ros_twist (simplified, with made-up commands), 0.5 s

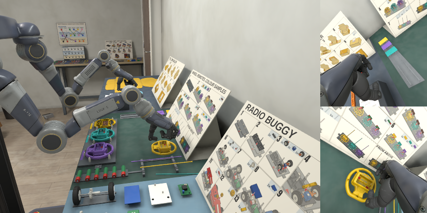R 631 -143 42, 2 0 -100, 100 -9 2, 28, tips 17 17 107, 16 76 108, 6 44 74, -10 40 66, -21 39 59. L 506 333 123, 0 0 -100, -100 1 0, 24, tips 16 -20 106, 16 -74 107, 6 -44 74, -10 -40 66, -22 -39 60. Base. Camera 492 -911 473, 15 93 -34, 99 -17 -2

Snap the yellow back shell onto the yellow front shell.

right_twist: {linear: {x: 0.002, y: 0.004, z: -0.060}, angular: {x: -0.01, y: -0.01, z: 0.00}}
right_gripper: {position: 0.028}
right_thumb: {thumb_x: 0.000, thumb_y: 0.000, thumb_z: 0.000}
right_index: {index_x: 0.000, index_y: 0.000, index_z: 0.000}
right_middle: {middle_x: 0.000, middle_y: 0.000, middle_z: 0.000}
right_ring: {ring_x: 0.000, ring_y: 0.000, ring_z: 0.000}
right_little: {little_x: 0.000, little_y: 0.000, little_z: 0.000}
left_twist: {linear: {x: 0.000, y: 0.000, z: 0.000}, angular: {x: 0.00, y: 0.00, z: 0.00}}
left_gripper: {position: 0.024}
left_thumb: {thumb_x: 0.000, thumb_y: 0.000, thumb_z: 0.000}
left_index: {index_x: 0.000, index_y: 0.000, index_z: 0.000}
left_middle: {middle_x: 0.000, middle_y: 0.000, middle_z: 0.000}
left_ring: {ring_x: 0.000, ring_y: 0.000, ring_z: 0.000}
left_little: {little_x: 0.000, little_y: 0.000, little_z: 0.000}
cmd_vel: {linear: {x: 0.000, y: 0.000}, angular: {z: 0.000}}
